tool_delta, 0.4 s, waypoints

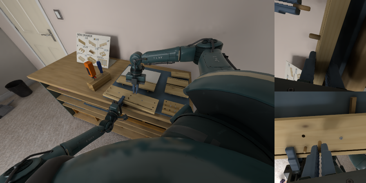R -12 436 423, -5 98 -18, 97 0 -23, 6. L -96 503 416, 36 0 93, 0 100 0, 18. Base. Head -40 46. Camera 547, 0 72 70, 100 0 0

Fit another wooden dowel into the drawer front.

R510463515502501512494 L499501500499500500482 B500500500
